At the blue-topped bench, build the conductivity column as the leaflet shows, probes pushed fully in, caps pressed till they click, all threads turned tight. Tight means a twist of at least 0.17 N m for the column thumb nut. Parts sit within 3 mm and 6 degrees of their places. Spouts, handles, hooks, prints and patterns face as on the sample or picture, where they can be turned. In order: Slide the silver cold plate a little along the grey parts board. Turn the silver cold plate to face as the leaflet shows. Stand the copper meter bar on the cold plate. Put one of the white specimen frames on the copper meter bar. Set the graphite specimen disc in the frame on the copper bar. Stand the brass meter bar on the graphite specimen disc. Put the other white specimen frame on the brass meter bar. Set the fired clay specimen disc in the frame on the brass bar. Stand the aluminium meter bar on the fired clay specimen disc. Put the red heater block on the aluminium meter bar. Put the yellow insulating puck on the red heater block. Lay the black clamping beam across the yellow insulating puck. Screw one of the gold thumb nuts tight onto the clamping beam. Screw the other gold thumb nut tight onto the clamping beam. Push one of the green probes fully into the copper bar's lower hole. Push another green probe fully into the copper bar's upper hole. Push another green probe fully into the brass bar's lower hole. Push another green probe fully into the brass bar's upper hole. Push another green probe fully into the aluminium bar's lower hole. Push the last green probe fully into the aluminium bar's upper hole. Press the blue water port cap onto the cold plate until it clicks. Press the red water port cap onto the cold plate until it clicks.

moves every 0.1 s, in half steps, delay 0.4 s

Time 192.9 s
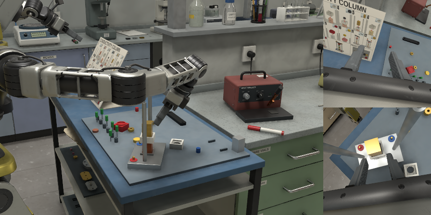C520 R498615531448585511519500598041e480568469 L411569645567562541551500414054e307552640

R514514516499538498500
R514516516499538498500e496498482
R514518516497540499500e494496483
R514518516497540499500
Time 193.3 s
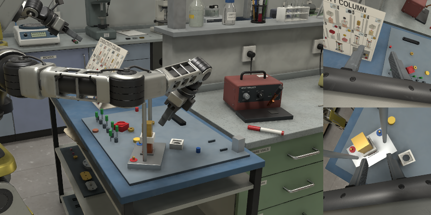C520 R503617533454586524545500589041e479569467 L411568645567562541551500414054e307552640

R513520519499538496524
R513522517499538496500
R513522517497538499500
R513522517497538499500
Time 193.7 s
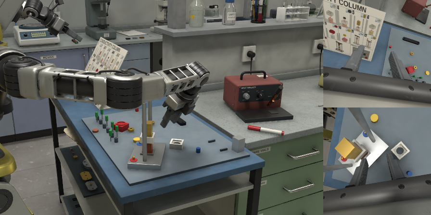C520 R506620536463586535569500572041e478569463 L411569645567562541551500414054e307552640

R511522517497538499500
R511522517497540499500
R511522517497540499500
R511522517499538498500
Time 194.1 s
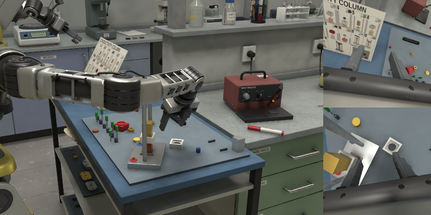C520 R509625540476587542587500550065e477570461 L411568645567562541551500414054e307552640

R509522518500538500500
R509522518498540501500
R507520519498536501500
R506518517498532501500
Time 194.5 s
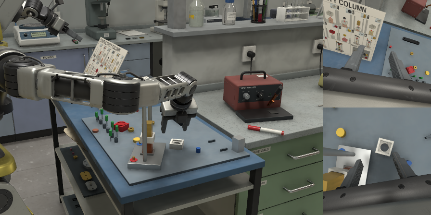C520 R511630544490589545597500523065e476570460 L411568645567562541551500414054e307552640

R505514513500526500500
R503508509500518500500e502496506
R501506504500510500500e501494504
hold
